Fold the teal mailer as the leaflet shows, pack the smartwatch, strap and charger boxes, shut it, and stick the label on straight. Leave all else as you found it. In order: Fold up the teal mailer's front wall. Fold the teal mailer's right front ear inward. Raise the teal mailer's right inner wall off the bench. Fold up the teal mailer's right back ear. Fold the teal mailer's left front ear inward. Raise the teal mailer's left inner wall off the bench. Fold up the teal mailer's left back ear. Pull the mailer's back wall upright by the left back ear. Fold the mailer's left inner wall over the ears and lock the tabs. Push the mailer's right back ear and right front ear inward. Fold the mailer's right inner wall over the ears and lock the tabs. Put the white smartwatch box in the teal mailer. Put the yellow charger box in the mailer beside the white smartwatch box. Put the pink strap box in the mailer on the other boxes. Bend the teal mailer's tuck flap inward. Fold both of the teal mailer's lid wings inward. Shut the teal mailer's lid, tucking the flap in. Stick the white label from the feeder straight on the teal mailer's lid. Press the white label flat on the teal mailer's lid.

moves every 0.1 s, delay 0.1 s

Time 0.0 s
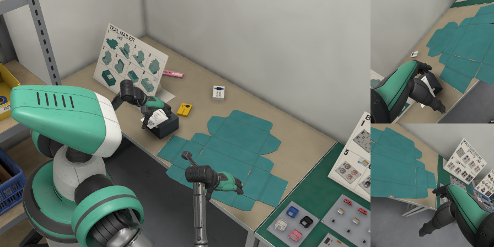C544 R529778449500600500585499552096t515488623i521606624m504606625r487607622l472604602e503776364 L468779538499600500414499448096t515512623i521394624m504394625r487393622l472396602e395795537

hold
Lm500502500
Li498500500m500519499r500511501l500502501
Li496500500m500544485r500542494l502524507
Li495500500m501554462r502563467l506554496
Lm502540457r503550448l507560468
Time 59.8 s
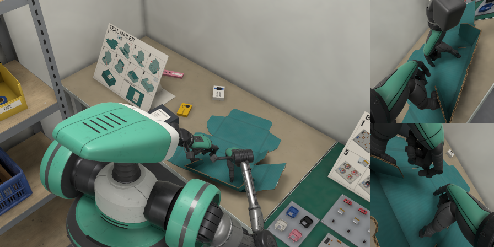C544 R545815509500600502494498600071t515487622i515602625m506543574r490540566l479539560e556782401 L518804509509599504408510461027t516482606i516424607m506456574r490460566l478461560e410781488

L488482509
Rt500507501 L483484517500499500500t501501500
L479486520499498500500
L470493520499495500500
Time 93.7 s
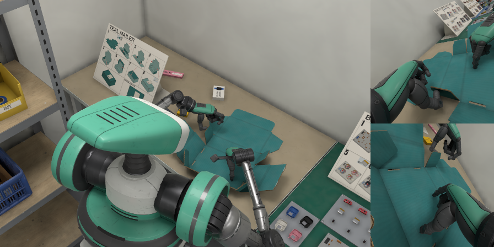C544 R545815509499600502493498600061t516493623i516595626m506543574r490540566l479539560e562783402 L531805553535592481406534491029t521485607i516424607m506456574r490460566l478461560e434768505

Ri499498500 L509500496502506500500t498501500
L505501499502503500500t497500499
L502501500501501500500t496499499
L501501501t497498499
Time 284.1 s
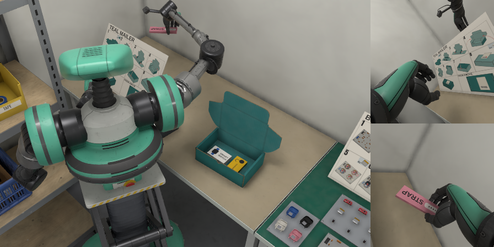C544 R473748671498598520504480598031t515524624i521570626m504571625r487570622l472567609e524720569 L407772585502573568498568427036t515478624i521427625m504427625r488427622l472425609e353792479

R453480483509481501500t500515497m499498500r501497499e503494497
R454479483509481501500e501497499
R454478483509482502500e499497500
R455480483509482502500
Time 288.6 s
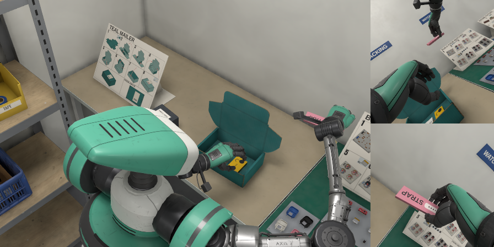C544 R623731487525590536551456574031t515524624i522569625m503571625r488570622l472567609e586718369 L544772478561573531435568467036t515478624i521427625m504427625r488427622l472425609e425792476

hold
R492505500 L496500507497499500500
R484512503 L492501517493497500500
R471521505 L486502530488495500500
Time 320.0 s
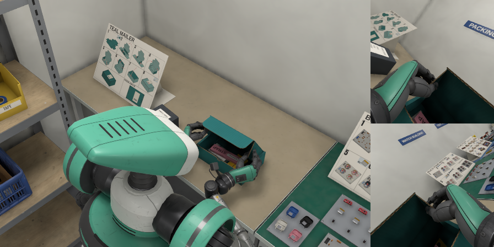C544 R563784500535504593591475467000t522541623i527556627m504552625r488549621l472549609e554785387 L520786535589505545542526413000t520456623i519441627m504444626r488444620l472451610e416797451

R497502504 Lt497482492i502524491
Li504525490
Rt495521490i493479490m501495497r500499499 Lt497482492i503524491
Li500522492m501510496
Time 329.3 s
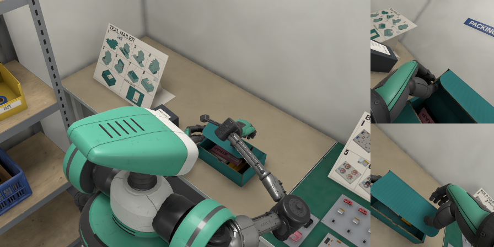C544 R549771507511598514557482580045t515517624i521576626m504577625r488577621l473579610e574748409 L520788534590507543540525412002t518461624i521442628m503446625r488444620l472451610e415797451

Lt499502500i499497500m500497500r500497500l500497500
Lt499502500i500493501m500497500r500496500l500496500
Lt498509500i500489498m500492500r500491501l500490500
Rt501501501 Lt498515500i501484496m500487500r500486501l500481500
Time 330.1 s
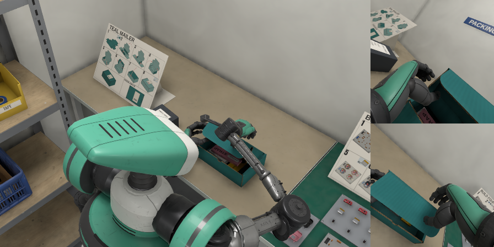C544 R549771507511598514557482580045t515517625i521576626m504577625r488577621l473579610e574748409 L520788534590507542539525412043t515482624i521423625m504425625r488421621l473423609e415797451

Lr500502500l500497500
hold
Rt500501500
hold
Rt500502500 L498500500
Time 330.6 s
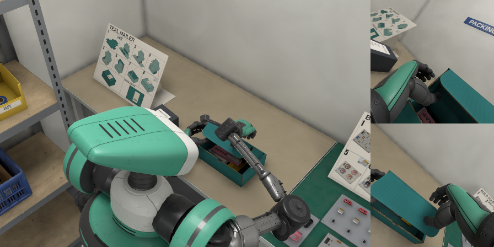C544 R549771507511598514557482580045t515517624i521576626m504577625r488577621l473579610e574748409 L520788534590507542539525412044t515483624i521423626m504424625r488423622l472421609e415797451

L496500499
L493499497
L489499494
Rt501502500 L485499493
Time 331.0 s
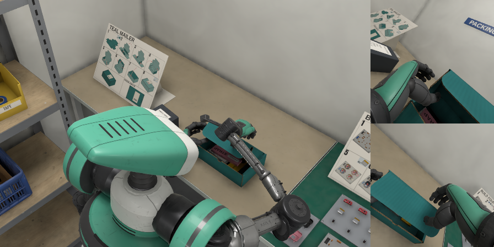C544 R549771507510598514557482580045t515517625i521576626m504577625r488577621l473579610e574748409 L517788532590507542539525412044t515483624i521423626m504424625r488423622l472421609e412797450

L483499492
L484498493
L486499495500501501500
L492499501500503504500
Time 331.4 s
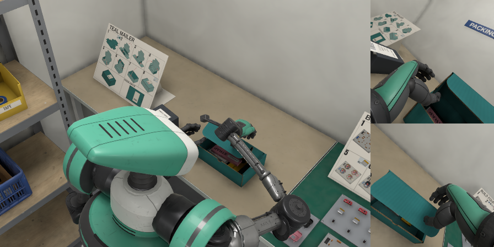C544 R549771507510598514557482580045t515517625i521576626m504577625r488577621l473579610e574748409 L511788530590508542539526411044t515483624i521423626m504424625r488423622l472421609e406795447

L500499508500506509500
L507498514500509512500
Rt501502499 L511498518499511514500
L514498520499512515500
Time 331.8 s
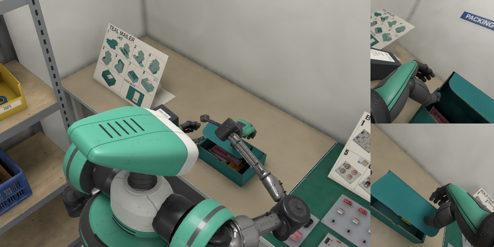C544 R549771507511598514557482580044t515517624i521576626m504577625r488577621l473579610e574748409 L513788534593521531525530408044t515483624i521423626m504424625r488423622l472421609e401793458

L514499521499512516500
Rt500501500 L514499522500511517500
L514499522500511517500
Rt499499501 L514499522499511517500t500498500
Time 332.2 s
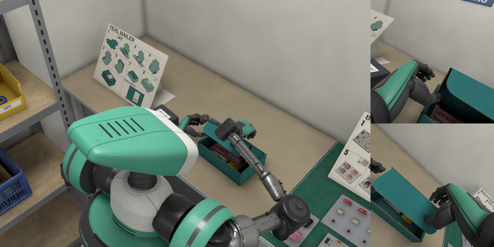C544 R549771507511598514557482580042t516519624i521576626m504577625r488577621l473579610e574748409 L519788541590542516502532405046t515484624i521423626m504424625r488423622l472421609e398781482

L514499522499512516500
Rt498499501 L513499522499512516500t500497500
Rt498499500 L513499521499511516500t499496500
Ri499496499 L511498519500509514500t499495500
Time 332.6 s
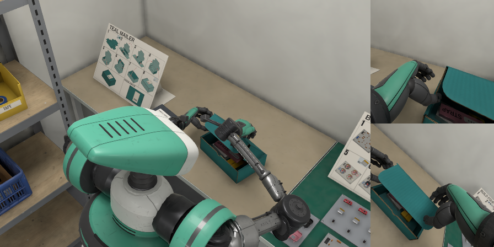C544 R549770507511598514557482580046t515518625i522580626m504577625r488577621l473579610e574748409 L525789548580560501480529406047t516486625i521423626m504424625r488423622l472421609e401765500

Ri499495499 L509498515500507510500
Ri499494499 L505498510500505507500t498493499
Ri500493500 Lt498492499
L500499502t498491499
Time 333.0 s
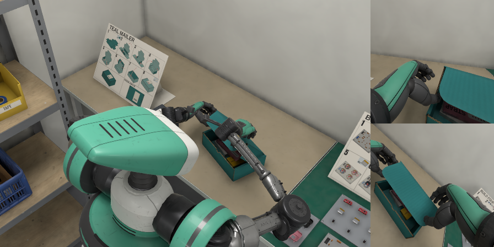C544 R549770507511598514557482580046t515517624i521578625m504577625r488577621l473579610e574748409 L527789552573568495470526408046t515485625i521423626m504424625r488423622l472421609e404757506

Ri500494500
Ri499493499 Lt499492499
L500499501
L497500502t499492499
Ri500493499 L494500503
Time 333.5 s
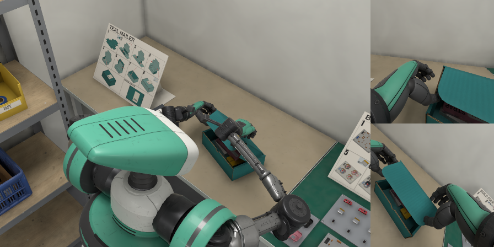C544 R549770507511598515557482580045t515517624i520577625m504577625r488577621l473579610e574748409 L527789552573568495470526408045t515484625i521423626m504424625r488423622l472421609e404757506

L490501506t499491499
L488500510
L489500517
L494499520500502500500
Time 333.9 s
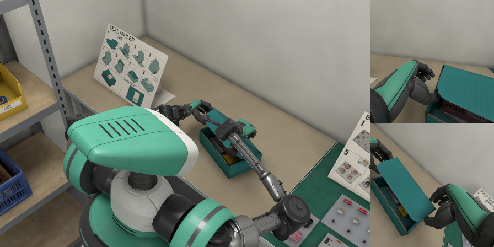C544 R549771507511598514557482580042t514517624i521572625m504577625r488577621l473579610e574748409 L523790556573568496470526408040t515479624i521423626m504424625r488423622l472421609e401755506

Rt501500500i501499500 L504499519499505500500t499497499e510484511
Ri501501500 L514498515500508499500t500499499e517480514
L522498510500510499500t501501500e524478516
Ri500502501 L525500505500511500500t501503500
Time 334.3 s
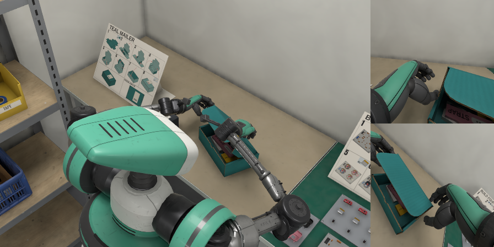C544 R549771507511598514557482580043t515517624i521573625m504577625r488577621l473579610e574748409 L527790562572568488461526412037t513476623i521423626m504424625r488423622l472421609e407748511

Ri500502501 L527500500499510500500t501505501e533463517
R500499500i500502501 L523501497499508499500t502506501e534456513
Ri500501500 L513499503500505500500t503506501
Ri500501500 L505498509501503501500t503505501
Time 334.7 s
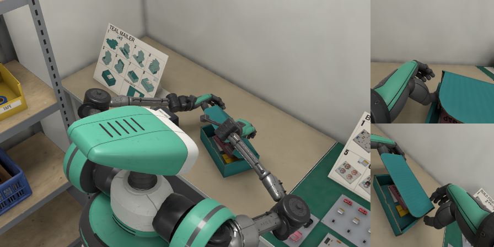C544 R549771507511598514557482580044t515517624i521576626m504577625r488577621l473579610e574748409 L536790561571567479451526417042t514481624i521423626m504424625r488423622l472421609e421731517

L504497509501503501500t503504501
L507500504500504501500t503503501
L510499503500505501500
L512499502500505501500
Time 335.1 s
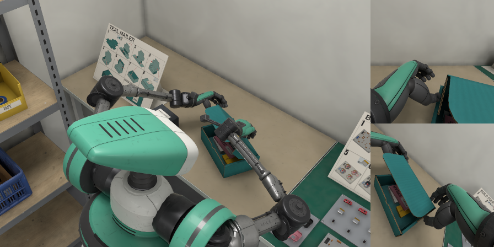C544 R549771507511598514557482580045t515517624i521577626m504577625r488577621l473579610e574748409 L538790565569568476446526420045t515484625i521423626m504424625r488423622l472421609e431722517

L509500500500504500500t502501500
hold
Ri500499499 L501500499500500500500
L500500500
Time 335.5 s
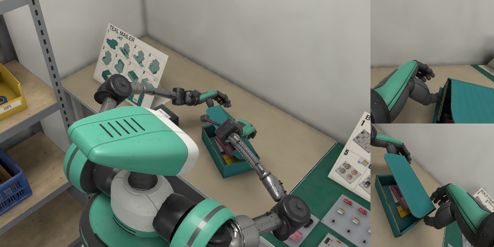C544 R549771507511598514557482580044t515517624i521577625m504577625r488577621l473579610e574748409 L541790565568568473443526422045t515484625i521423626m504424625r488423622l472421609e435721517

Lt502501500
Lt502500499
L501500500500501500500t501500499
L502502500500502500500
Ri500499501 L504505501501505500500
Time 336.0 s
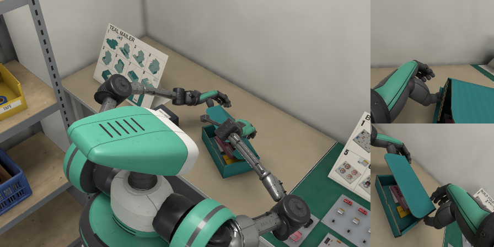C544 R549771507511598514557482580044t515517624i521576625m504577625r488577621l473579610e574748409 L541790565568568473443526422045t516484624i521423626m504424625r488423622l472421609e437721517

L506508501500507500500t499499501
L508509501500509500500e520514496
L507510500500509501500
L505509500500507501500t499500500
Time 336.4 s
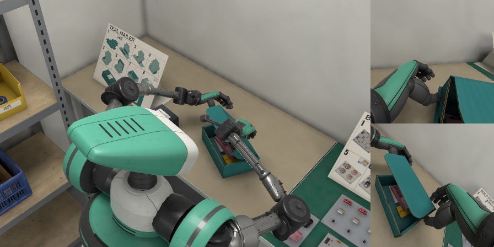C544 R549771507511598514557482580044t515517624i521576626m504577625r488577621l473579610e574748409 L543793565565568466435526428044t516483625i521423626m504424625r488423622l472421609e445726515

L503507499500504500500
L502507499
L501506499e498509500
R499501500499500501500i500500499 L501505499e496508500
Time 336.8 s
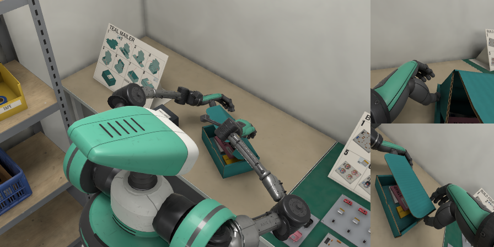C544 R549771507511598514557482580044t515517624i521576626m504577625r488577621l473579610e574748409 L544796565563568462431526432043t514482624i521423626m504424625r488423622l472421609e448729515

R498502499497500502500 L500504499e496506501
R496503499495499504500 Lt501502500e498503500
R494506499493499506500
R493507499491499507500i501498500
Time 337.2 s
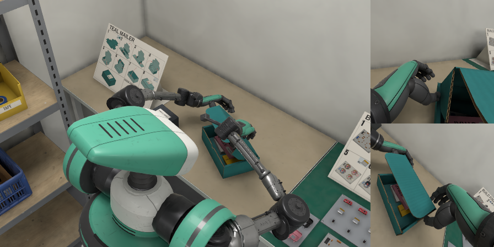C544 R548771507507599510557488581045t515517624i521577625m504577625r488577621l473579610e573748410 L544797565563568463432526432042t515481624i521423626m504424625r488423622l472421609e446731515

R493509499490500506500
R493509499491500506500 Lt500504501
R493509500492501506500e495498509
R493508501493502505500i500499501
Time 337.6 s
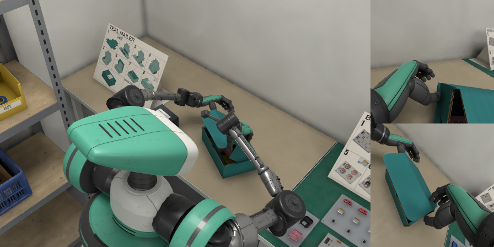C544 R545775506498600498557503582044t515517624i521576625m504577625r488577621l473579610e571748414 L544797565563568463432526432042t516481624i521423626m504424625r488423622l472421609e446731515

R493507504494504504500i500499501 L501502499t500505500
R493505508497507502500
R493503512499509501500 Lt499505500
R492501513500511500500 Lt499505500
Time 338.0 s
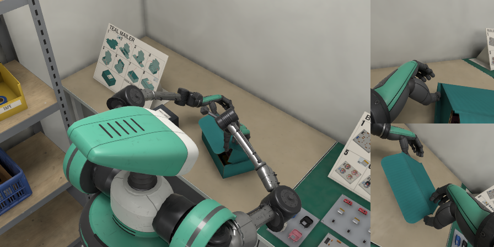C544 R542777508493599492563511577044t515517624i521576626m504577625r488577621l473579610e567747419 L544797565563568463432526432043t516482624i521423626m504424625r488423622l472421609e447731515

R492501514500511499500
R493501512501509499500 Lt499505501
R496500509501507499500 Lt499506501
R498500505
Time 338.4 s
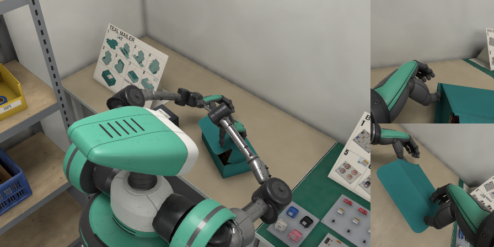C544 R539777513492599493573510568044t515517624i521576626m504577625r488577621l473579610e562746425 L544797565563568463432526432043t515482624i521423626m504424625r488423622l472421609e447731515

R499500502i500500499
hold
hold
hold
R499500500502501498500 Lt499507500
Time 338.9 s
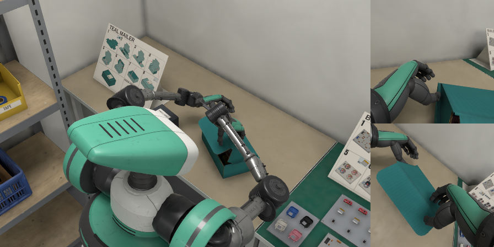C544 R539777514493600493574510566044t515517624i521576625m504577625r488577621l473579610e561746425 L544797565563568463432526432043t515482624i521423626m504424625r488423622l472421609e446731515

R498501499505501495500
R497503498508501490500 Lt498507500
R496504498511502487500
R495504498512502485500
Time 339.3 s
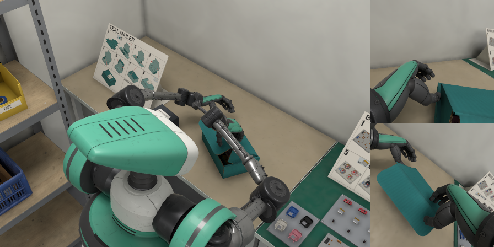C544 R538778514504600503576494565045t515517624i521576625m504577625r488577621l473579610e562748424 L544797565563568463432526432043t515482624i521423626m504424625r488423622l472421609e447731515

R495505498513502485500e502502497
R498506499512501487500
R501507500510500489500t500501500
R505509501507500491500 Lt499508501
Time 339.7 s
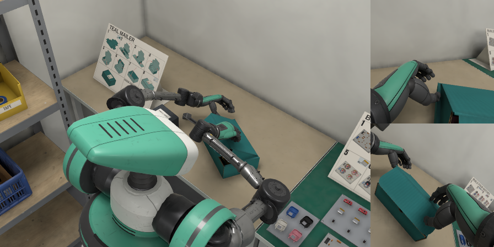C544 R537780514522596519574471561045t515516624i521576625m504577625r488577621l473579610e563749423 L544797565563568463432526432043t515482624i521423626m504424625r488423622l472421609e447731515

R506510502505500493500
R507510502504501495500
R505510501503501497500
R503511500504500496500t501503500
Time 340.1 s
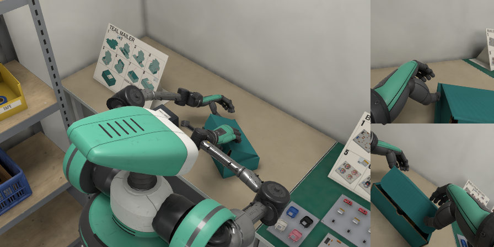C544 R539783514529593524572462559046t515516624i521576625m504577625r488577621l473579610e563750422 L544797565563568463432526432043t515482625i521423626m504424625r488423622l472421609e447731515

R500512499505500494500 Lt498508500
R497512498506500492500
R496512498507500492500t500504500
R496512498507500491500e496504502
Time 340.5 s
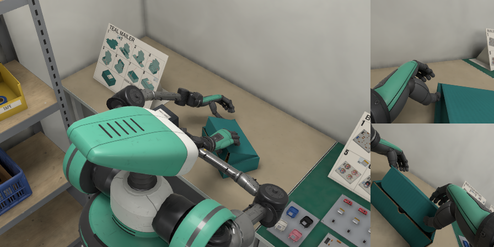C544 R538787514537587531568451555045t516516624i521576625m504577625r488577621l473579610e562753422 L544797565563568463432526432044t515482624i521423626m504424625r488423622l472421609e447731515

R496512497507500492500i500500501
R497509498505500493500t500503500 Lt498509500
R498507499504500495500
R500504500t499503500
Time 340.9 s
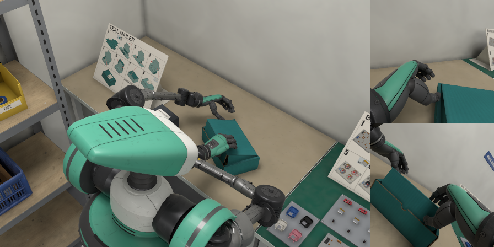C544 R537790513545581537562441552044t516518624i521578626m504577625r488577621l473579610e560754422 L544797565563568463432526432044t515483624i521423626m504424625r488423622l472421609e447731515

Ri500498500
hold
Rt499502499i500498499
Ri500497499
R501501500499501500500t499496500i500503499m500505500r500505500l500505500
R500501500498501502500t499489500i500510500m500510500r500511500l500511500 Lt498508500
R499501500497502504500t499483500i500515500m500512500r500513500l500512499
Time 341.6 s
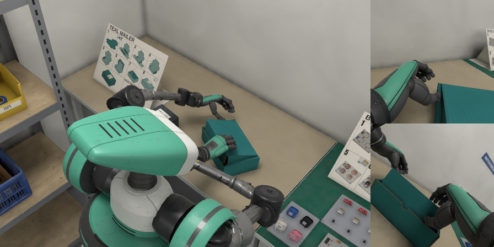C544 R536790513546581537563441551048t515516624i521579625m504580625r488580622l472582610e560755423 L544797565563568463432526432044t515483624i521423626m504424625r488423622l472421609e447731515

R498499499496502505500t500487500i500510500
R496499498495502506500t501495500i500504500
R496498498495503507500
R495499499495503507500i500499500
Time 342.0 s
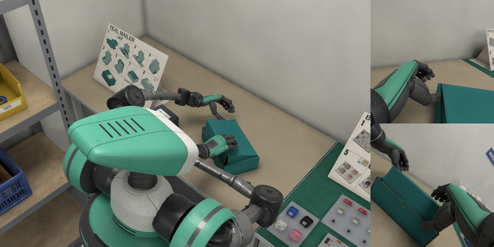C544 R535791512540586531568449553073t515502624i521591625m504590625r488591621l473591609e559755423 L545797565563568463432526432044t515483624i521423626m504424625r488423622l472421609e447731515

R495499499495503507500t500501500
R496500499495502506500
R498500499497502504500 Lt498507501
R498502499497501503500
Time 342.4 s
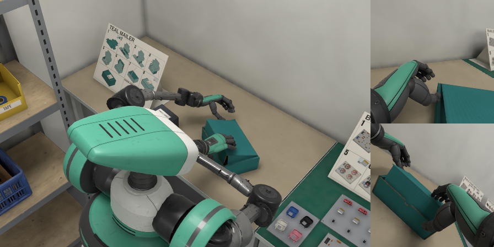C544 R533790512533591524574459553073t515503624i521592625m504590625r488591621l473590609e557756424 L545797565563568463432526432044t515483624i521423626m504424625r488423622l472421609e447731515

R497506499497500504500e500499501
R497509499497500505500
R497510499497500505500i500497501
R497510499496500505500i500496501m500498500
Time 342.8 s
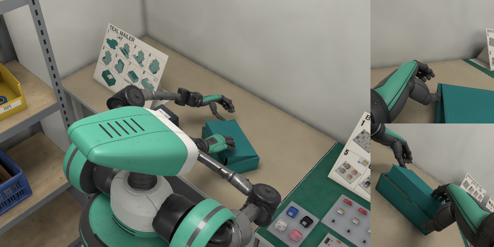C544 R532793511529594521577465553074t515503624i521592625m504592625r488591621l473590609e557756424 L544797565563568463432526432044t515483625i521423626m504424625r488423622l472421609e446731515

R498508499497500504500 Lt498507500
R499505499498500503500m499497500
R499503499
Ri500497500m499496500
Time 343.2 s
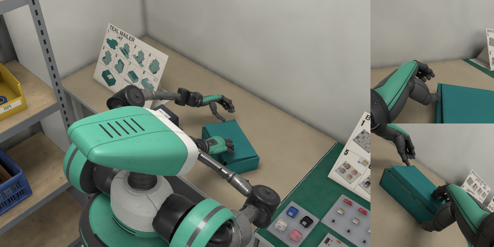C544 R531795511524595517578470555073t515503624i521591626m504592625r488591621l473591609e557757424 L544797565563568463432526432044t515483625i521423626m504424625r488423622l472421609e446731515

Rm500496500
Lt498507500
hold
R500502500m500496500
R500503500
R499506500499500501500
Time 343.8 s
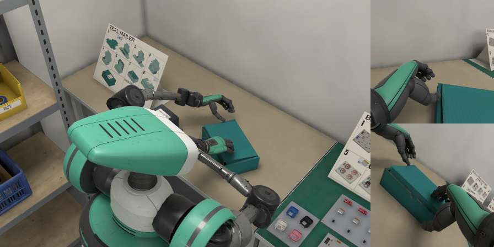C544 R531796511524595517578470555072t515503624i521589626m504591625r488591621l473591609e557757424 L544797565563568463432526432044t515483624i521423626m504424625r488423622l472421609e446731515

R499507499498500502500i499499499m501496500
R499508499
R500508500499500502500
R500508500499500502500i500502500
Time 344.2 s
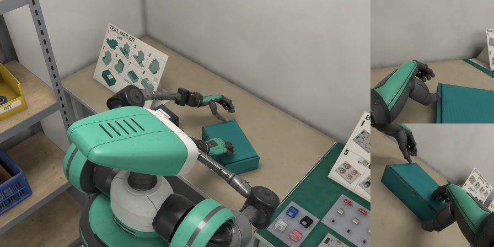C544 R531799510522596516579473555071t515503624i520588625m504590625r488591621l473591609e556758423 L544797565563568463432526432044t515483624i521423626m504424625r488423622l472421609e446731515

R500507500499500502500i501502501 Lt497507500
R500506500499500502500m500496500
R500507500
hold
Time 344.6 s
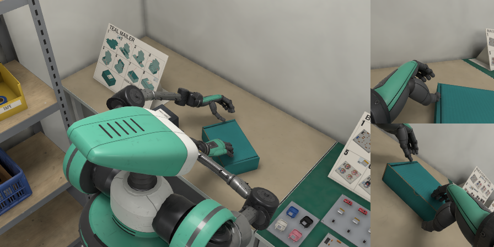C544 R531799510521597515579474555073t515503624i521590626m504591624r488591621l473591609e556759423 L544797564563568463432526432043t514482624i521423626m504424625r488423622l472421609e447731515

Lt498508500
R500506500
Rm500495502 Lt499508500
hold
Rm500494502
hold
R501506500 L500502500
